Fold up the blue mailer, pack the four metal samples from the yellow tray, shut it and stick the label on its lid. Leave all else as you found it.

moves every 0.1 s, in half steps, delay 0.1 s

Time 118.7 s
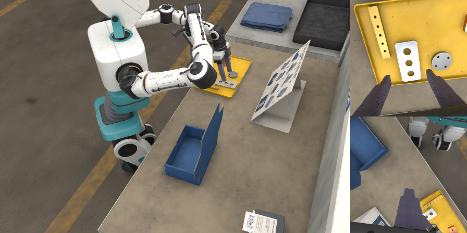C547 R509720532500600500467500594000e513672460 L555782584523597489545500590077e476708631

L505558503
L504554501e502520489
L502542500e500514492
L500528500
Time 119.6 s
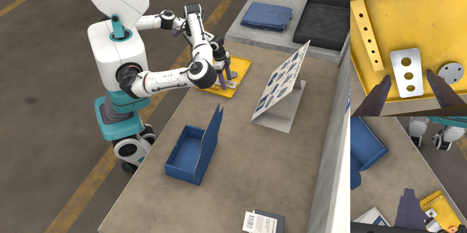C547 R509720532500600500467500594000e513672460 L556796584524596489544499590077e476714628

L500500502500500500460
L500500500500500500460
hold
hold
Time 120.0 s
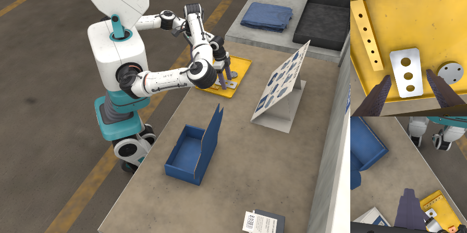C547 R509720532500600500467500594000e513672459 L556796584524596489544499590058e476714628

L500500500500500500460
L500500500500500500490
L500500500500500500490
L500500500500500500490
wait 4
R500500500500500500540 L500494500
R500500500500500500540 L500486500
R500500500500500500540 L500468500
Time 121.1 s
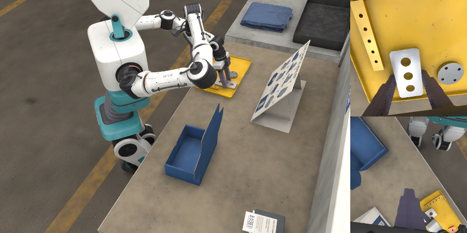C547 R509720532500600500467500594000e513672460 L556795584524597489544499590055e476713628

R501504504500502500540 L500452500
R510522524497508497526 L500436500
R522542548494518493500 L498430507
R528560565493526489500 L486440543
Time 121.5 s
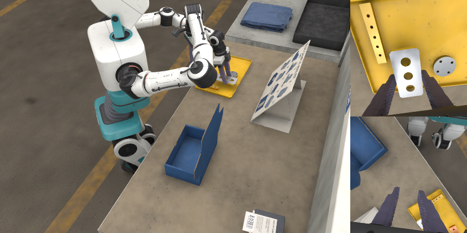C547 R511725537502600497473503596041e515672466 L556782585524596489544499590055e476707631

R530574575495532489500 L470456581e462470571
R529582577498534490500 L463464602e448476582
R526586574500536492500 L461464604e448480574
R527588570503536495500 L461464602e444480567
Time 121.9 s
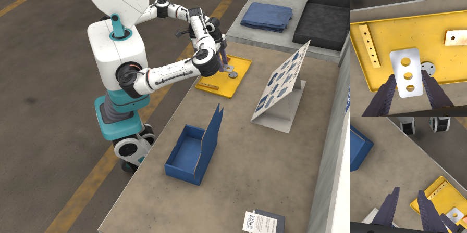C547 R517742553508599492499508600041e519676484 L548773605524596489544499590055e466702647

R527588568506536501500 L463460602
R526592566509534502500 L467468592
R526594566509532502500e506550552 L473474574
R528592567509530504500e502554553 L483486541
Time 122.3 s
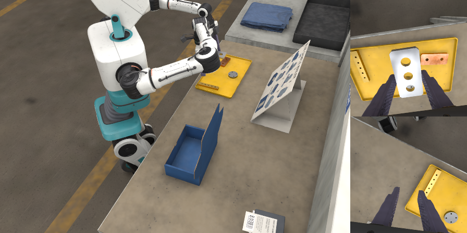C547 R523760566505600494522505598041e521686497 L542766623524596489544499590055e455699659

R528588565510528506500e499556554 L495494514
R526580557507524504500
R521566546507518502500
R512538526504510501500
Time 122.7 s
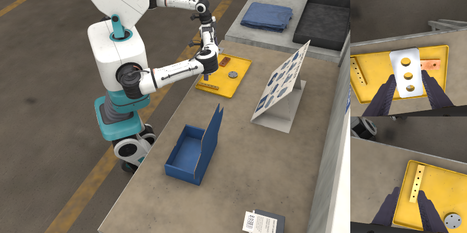C547 R528778579500600498540502591041e520698508 L541765627524597489544499590055e454699659

R504512509
R500500502
hold
hold
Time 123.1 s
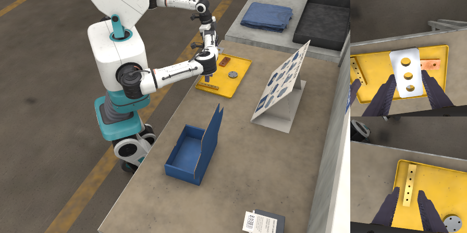C547 R529781582500600499543501590041e520699509 L541765627524596489544499590055e454699659

hold
hold
R502498500
hold
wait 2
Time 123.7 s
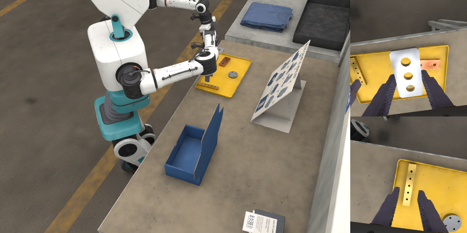C547 R530781582500600499543500590041e520699509 L541765627524596489544499590055e454699659

R500526500
R500552502502500500500
R499560502 L500500500
R498554500
